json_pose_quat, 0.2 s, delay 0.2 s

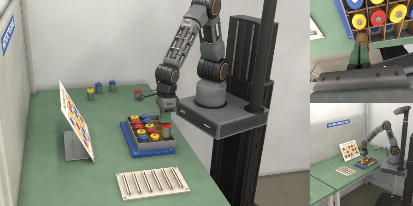R 403 123 130, 0 0 -100, -32 -95 0, 2. Base. Camera 1177 1202 770, -51 -76 -40, -84 54 3
{"arm": {"position": [0.403, 0.123, 0.130], "rotation": [0.000, 0.987, -0.161, 0.001], "gripper": 0.002}, "base": [0.000, 0.000, 0.000]}

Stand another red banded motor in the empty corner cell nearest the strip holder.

{"arm": {"position": [0.403, 0.123, 0.097], "gripper": 0.001}}
